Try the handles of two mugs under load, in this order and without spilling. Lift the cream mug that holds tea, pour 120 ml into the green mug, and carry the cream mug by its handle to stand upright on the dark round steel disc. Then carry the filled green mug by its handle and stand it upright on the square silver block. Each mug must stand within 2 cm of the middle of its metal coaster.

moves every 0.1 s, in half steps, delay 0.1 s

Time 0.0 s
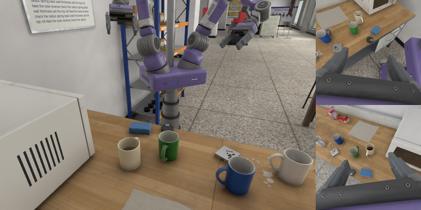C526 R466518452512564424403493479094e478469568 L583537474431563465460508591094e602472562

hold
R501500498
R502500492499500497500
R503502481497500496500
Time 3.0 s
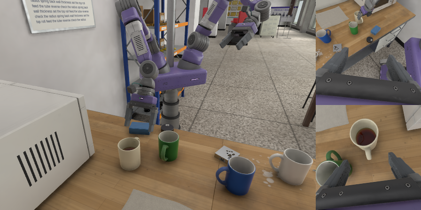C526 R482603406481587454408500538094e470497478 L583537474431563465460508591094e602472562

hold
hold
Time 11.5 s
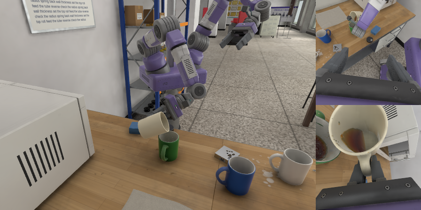C526 R492599413418541460453412507018e511516469 L583537474431563465460508591094e602472562

R504502500494500463500
R503500499495500462500
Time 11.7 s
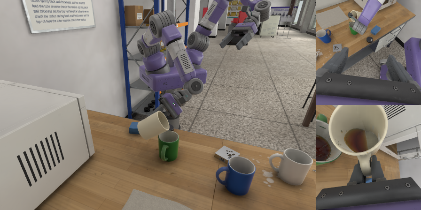C526 R493600413424551460441420509018e506512470 L583537474431563465460508591094e602472562

R497506501495500462500
R489512504496500464500
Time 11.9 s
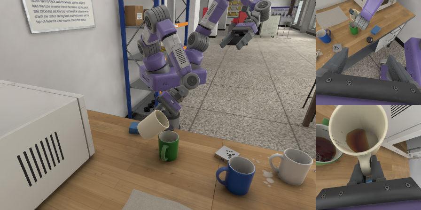C526 R493600413430559459433427510018e501507471 L583537474431563465460508591094e602472562

R489500508503490472500
R494484513513478479500
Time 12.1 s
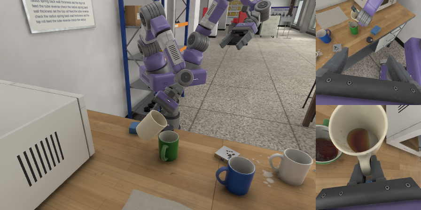C526 R491602414441569458422439510018e496503472 L583537474431563465460508591094e602472562

R496476516514472480500
R496480518513474479500
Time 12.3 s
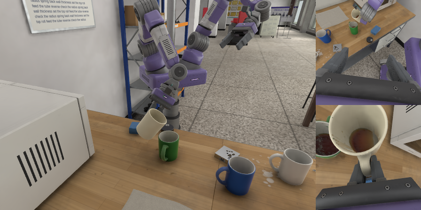C526 R491600415451575456417445498018e490498475 L583537474431563465460508591094e602472562

R495484520511474479500
R496488518512474477500
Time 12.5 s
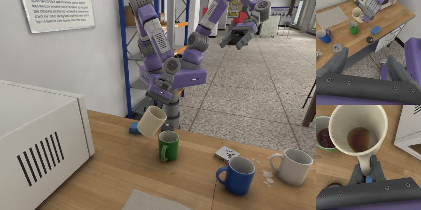C526 R491598417462581456413452487018e484494479 L583537474431563465460508591094e602472562

R496490518510474476500
R496492518508474475500
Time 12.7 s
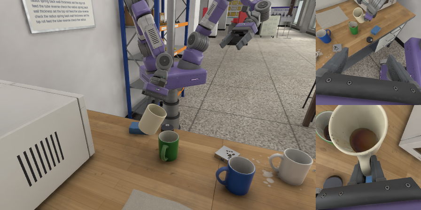C526 R490597419474586456411461476018e478490483 L583537474431563465460508591094e602472562

R496494518505472476500
R496496518505472476500
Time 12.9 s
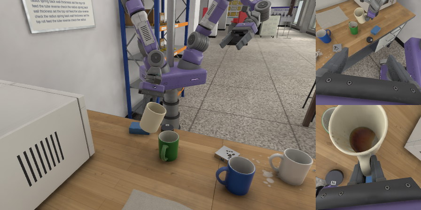C526 R490596421486589457411470466018e473487486 L583537474431563465460508591094e602472562

R497500519505472476500
R499502520503472477500
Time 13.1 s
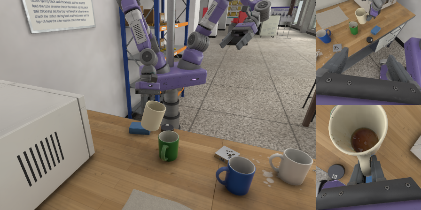C526 R489596423496591458412476458018e468486489 L583537474431563465460508591094e602472562

R499504520500470478500
R498508517500470478500
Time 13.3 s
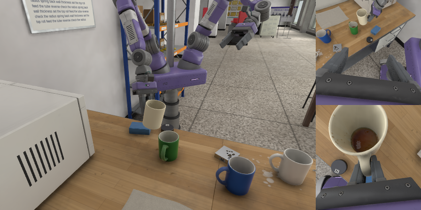C526 R489597426511591460417487447018e464485492 L583537474431563465460508591094e602472562

R498510517501470480500
R500510518500468482500
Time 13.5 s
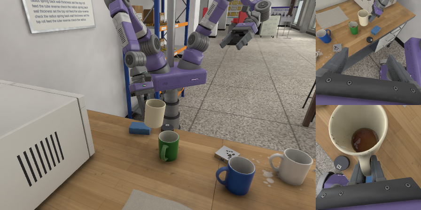C526 R489598427523590462422493438018e455488493 L583537474431563465460508591094e602472562

R504510518498466486500
R507512517498464490500
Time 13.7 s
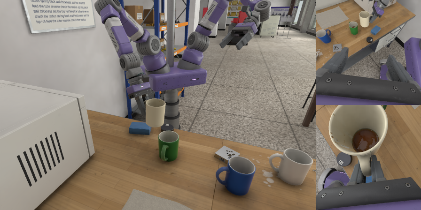C526 R489600429532588466430498429018e445494495 L583537474431563465460508591094e602472562

R510512516498462495500
R508512515499462497500
